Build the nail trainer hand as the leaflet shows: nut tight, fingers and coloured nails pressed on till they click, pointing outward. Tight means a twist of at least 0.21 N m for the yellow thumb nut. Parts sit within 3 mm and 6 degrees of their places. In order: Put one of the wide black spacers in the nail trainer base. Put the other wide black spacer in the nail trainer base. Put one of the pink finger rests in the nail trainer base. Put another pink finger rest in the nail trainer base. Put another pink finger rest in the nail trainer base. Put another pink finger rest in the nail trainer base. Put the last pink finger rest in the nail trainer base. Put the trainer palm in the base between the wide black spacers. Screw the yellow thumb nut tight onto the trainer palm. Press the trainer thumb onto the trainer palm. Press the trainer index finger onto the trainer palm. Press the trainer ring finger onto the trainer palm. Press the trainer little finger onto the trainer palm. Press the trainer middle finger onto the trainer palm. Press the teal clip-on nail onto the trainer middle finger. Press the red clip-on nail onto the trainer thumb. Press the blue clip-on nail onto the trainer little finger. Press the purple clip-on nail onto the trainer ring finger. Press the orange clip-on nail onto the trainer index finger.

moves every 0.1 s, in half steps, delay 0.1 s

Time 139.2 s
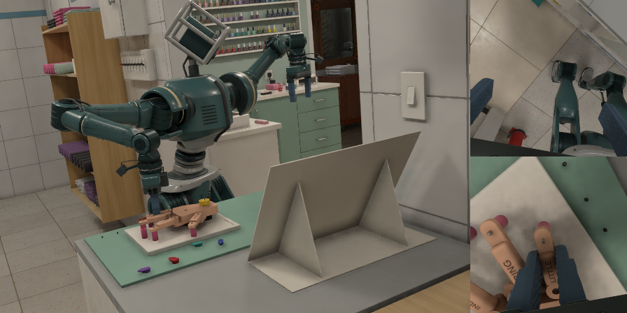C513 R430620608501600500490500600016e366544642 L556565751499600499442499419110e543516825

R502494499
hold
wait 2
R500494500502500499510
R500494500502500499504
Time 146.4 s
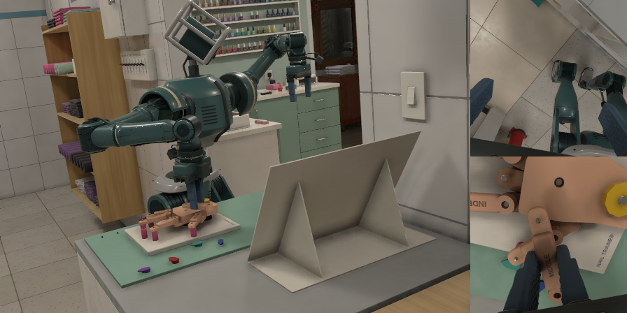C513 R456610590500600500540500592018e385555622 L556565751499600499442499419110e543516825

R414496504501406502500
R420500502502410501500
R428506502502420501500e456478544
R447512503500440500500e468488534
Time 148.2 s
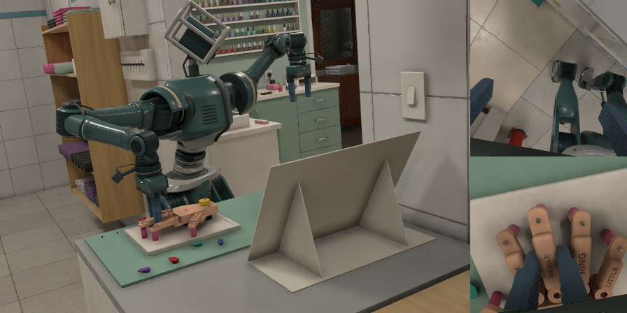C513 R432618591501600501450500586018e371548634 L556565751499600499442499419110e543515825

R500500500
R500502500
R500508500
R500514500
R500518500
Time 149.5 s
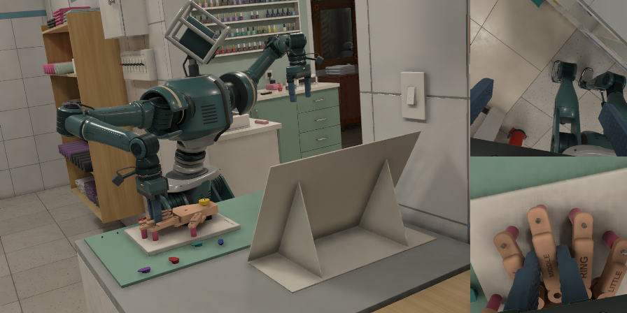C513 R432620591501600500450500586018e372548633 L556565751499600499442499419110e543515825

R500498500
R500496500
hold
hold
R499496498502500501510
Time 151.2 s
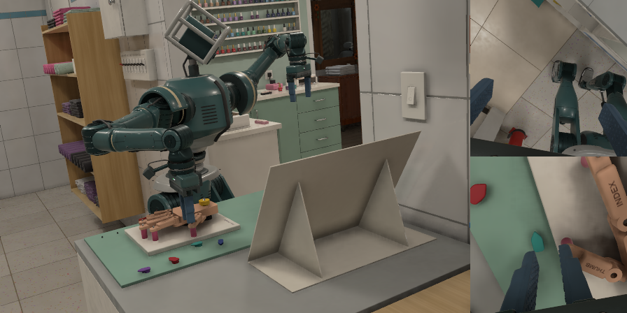C513 R458614572500600501460499592022e396560615 L556565751499600500442499419110e543515825

hold
hold
hold
R500516500
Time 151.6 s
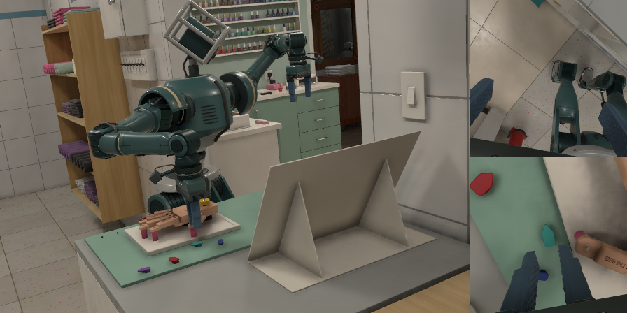C513 R460616570500600500461500592022e399562614 L556565751499600499442499419110e543515825

R500532500
R500544500
R500548500
R502544499
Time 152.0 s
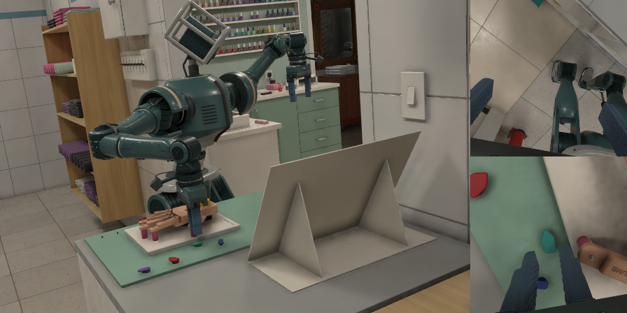C513 R460624570500600500461500592022e399564614 L556565751499600499442499419110e543515825

R500536500
R500520500
R500506500
Re498494501
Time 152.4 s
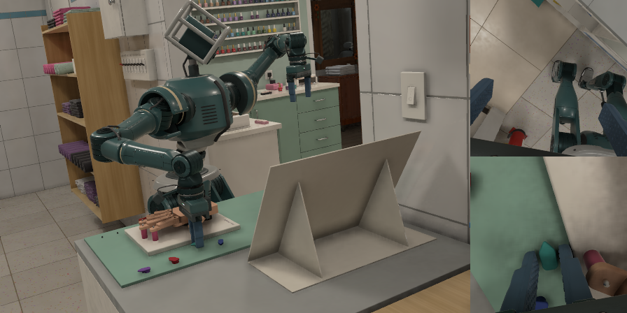C513 R460630570500600500461500592022e400565614 L556565751499600499442499419110e543515825

R500500500500500500477
hold
hold
hold
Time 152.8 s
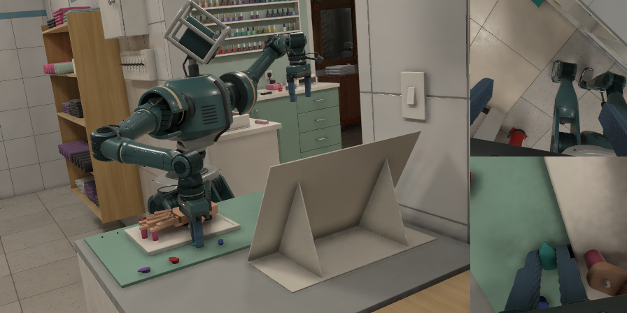C513 R460630570500600500461500592016e400564614 L556565751499600499442499419110e543515825

hold
hold
R500482500
R500462500
R498442501
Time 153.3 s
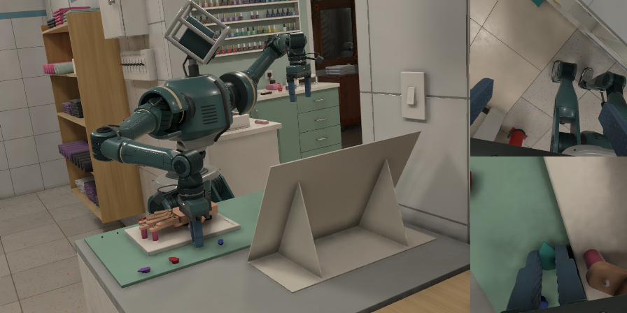C513 R460629570500600500461500592015e400564614 L556565751499600500442499419110e543515825

R491430505
R461432517500496500500
R428442531500492500500
R399460541500490500500
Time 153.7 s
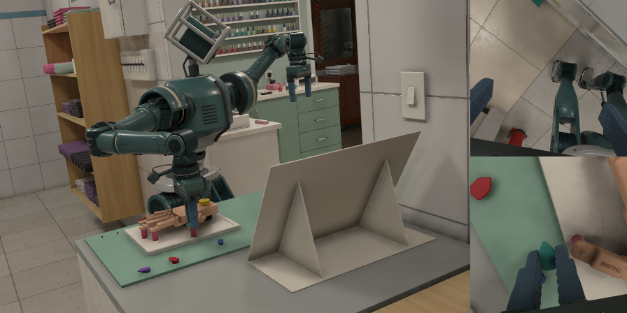C513 R455613572500600499459500591015e391558618 L556565751499600500442499419110e543515825

R388478546502490499500
R388488546502490499500e414458572
R398496543502490499500e427470573
R426506531502492499500e451476555
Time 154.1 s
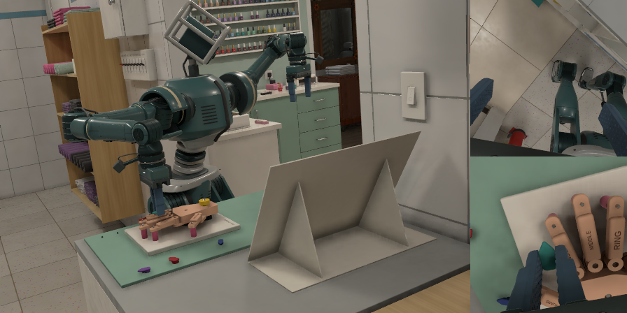C513 R431608582500600499453501588015e372549633 L556565751499600500442499419110e543515825

R455514519e476482532
R481512507501498502500
hold
hold
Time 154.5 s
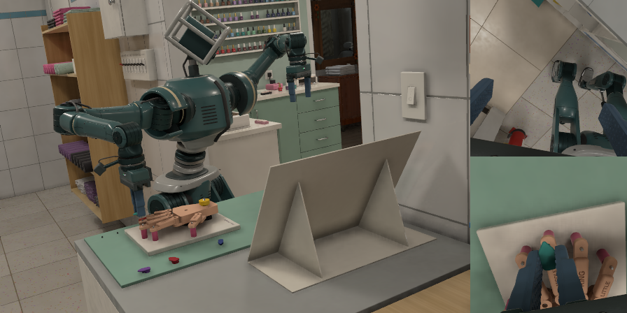C513 R422610585500600500450500586015e368546637 L556565751499600499442499419110e543515825

R500500500
R500502500
R500510500502500499500
R499520498504500499500
R499526498504500499500
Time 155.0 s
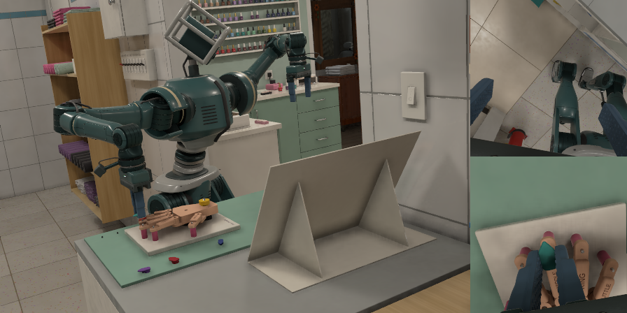C513 R422612585501600501450499587015e369546637 L556565751499600499442499419110e543515825

R500526500
R500522500
R500516500
hold
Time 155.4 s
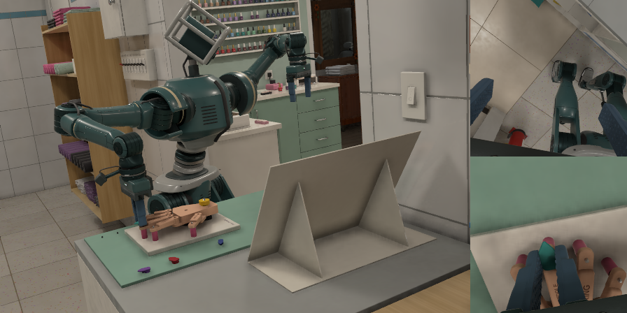C513 R422617585501600502450499586015e369547636 L556565751499600499442499419110e543515825

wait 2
R500508500
R500514500
R500520500
R500526500
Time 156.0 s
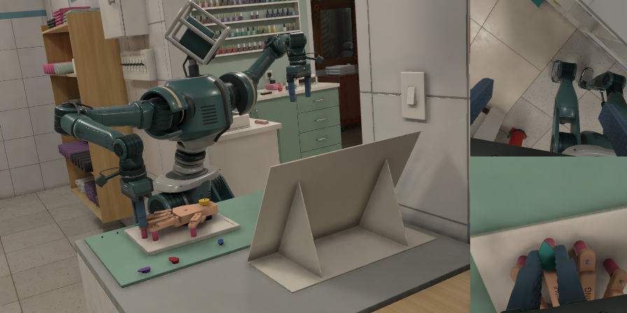C513 R422618585501600502450499587015e369547636 L556565751499600499442499419110e543515825

R499526498
hold
R500518500
R500510500
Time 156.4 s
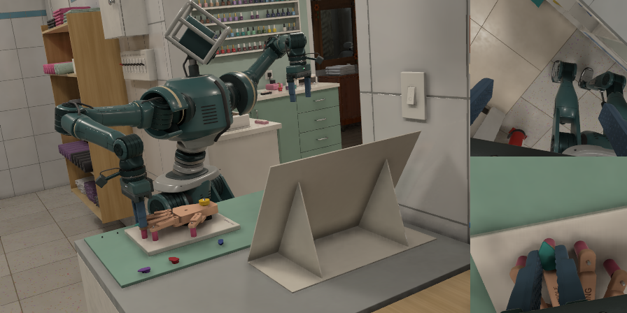C513 R422618585501600502450499587015e370547636 L556565751499600499442499419110e543516825

R500502500
R500496500
R499494498
hold
